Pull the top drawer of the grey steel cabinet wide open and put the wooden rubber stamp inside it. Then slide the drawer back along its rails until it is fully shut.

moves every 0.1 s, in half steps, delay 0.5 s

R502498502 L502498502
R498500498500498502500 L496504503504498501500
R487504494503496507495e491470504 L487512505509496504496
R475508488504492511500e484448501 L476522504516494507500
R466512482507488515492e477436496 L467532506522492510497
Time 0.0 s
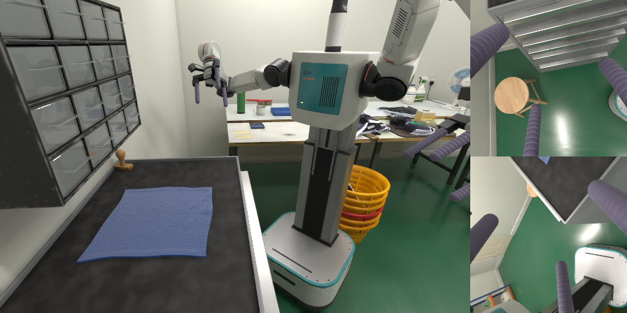C524 R479549478511563423402521504116e487559611 L593557350423564496494500600116e618454425

R457514478508484521500e474422493 L457538508527490513500
R451514477508482523496e473416485 L455538509529488513497
R451514477508484523500e474424479 L457538510529488513500
R451514477508484523496 L455538511529490515500
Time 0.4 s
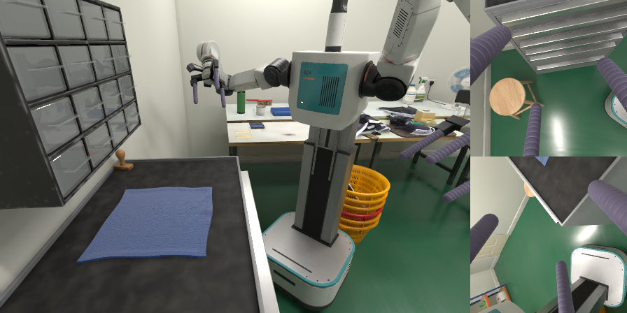C524 R477550478510564424402518502116e486556611 L591559351422562497492495600112e619455424

R451514477508484523500 L455538511529490515500
R451514477508484523496 L455540511529488513495e506538456
R449516477508484523500 L455538509529488513500e502540459
R449516477508482523497 L455538509529488513497e506544456
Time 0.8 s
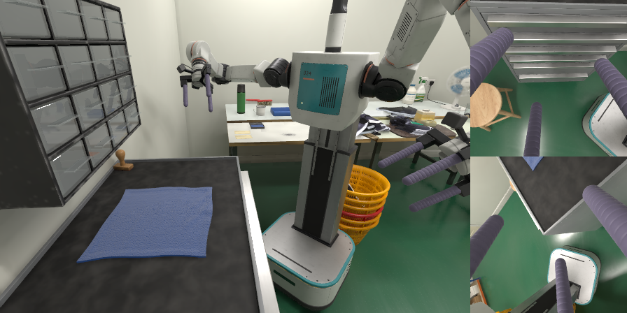C524 R467554472509571430401503490104e481540610 L581568352416555503486472595106e620459416

R449514477508482523500 L457540508529488513500e508546458
R449514477509484525496 L457538508529488513497e508550458
R449514477506484523500 L457538508529488513500e506554458
R448514475506484523496 L455538509529488515497e505556460
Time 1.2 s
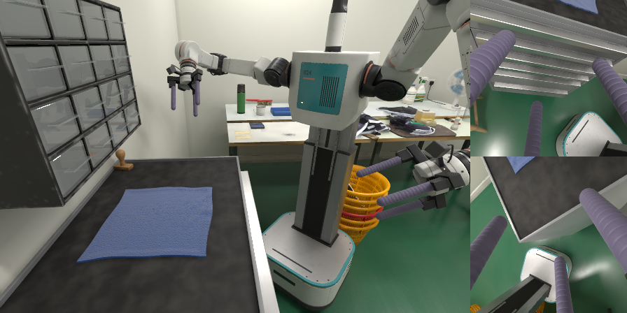C524 R455557467506577436404487476096e476526603 L570577354411545508482450585101e623466407

R448514475508484523500 L455538509529488513500
R448512475509484525496e488460447 L457538508529488513497
R449512477509484525500 L456538506529488513500
R449514477508484523497 L456538506529488513497
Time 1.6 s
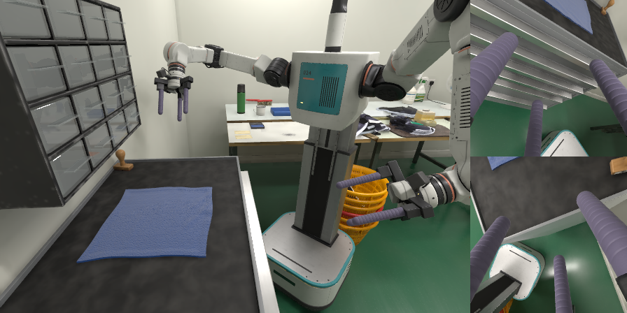C524 R443561461500581442412473462089e472515594 L559586356406534508481430569095e625476398

R449516477508484523500 L457538508529490513500e495568472
R448514475508484523496 L456538506529490513500e491570475
R446512476508482523500 L456538506529488513500e490574478
R447512478509482525497 L457540508529488513495e490574481
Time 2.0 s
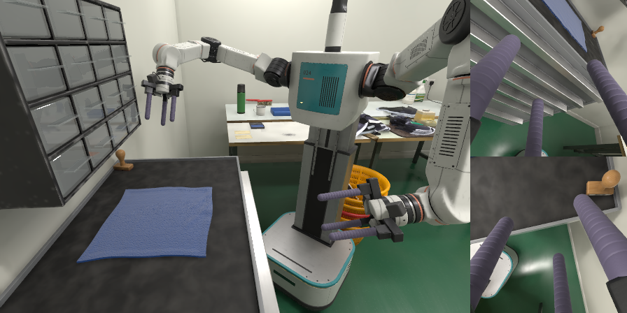C524 R430565455493584447423461449081e469507583 L549595358403522506484414549089e627488389

R451510479506484523500 L459538508529488513500e489570486
R457508480506486521500 L460534506527488511500e486570488
R466506484505490517500 L469528506520492510500e487554494
R478504490504494511500 L481520506516494507500
